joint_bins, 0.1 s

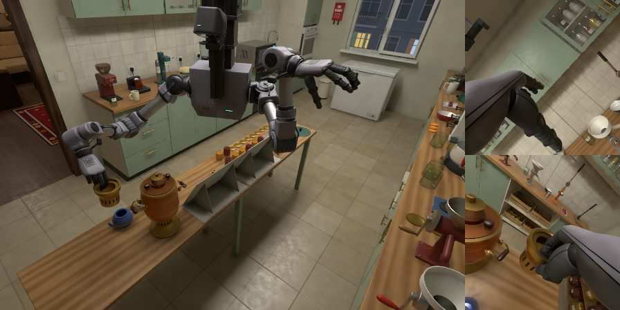R joints 24 45 97 77 -91 -43, 519 -410 396, 3 4 -100, 55 83 5, 2, tips 15 38 123, 21 57 124, 5 54 124, -12 42 56, -28 40 51. L joints 72 17 118 137 110 164, 511 433 867, 27 67 -69, -50 -51 -69, 96, tips 15 12 123, 26 -105 124, 5 -106 125, -16 -106 122, -40 -102 103. Torso joints 609. Base. Camera 1244 251 1117, -82 -12 -55, -17 99 4

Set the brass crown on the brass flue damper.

133 132 138 134 122 139 0 128 128 128 128 128 128 128 128 128 128 128 128 128 128 128 128 128 128 128 128 128 255 128 128 128 128 128 128 128 128 128 128 128 128 128 128 128 128 128 128 128
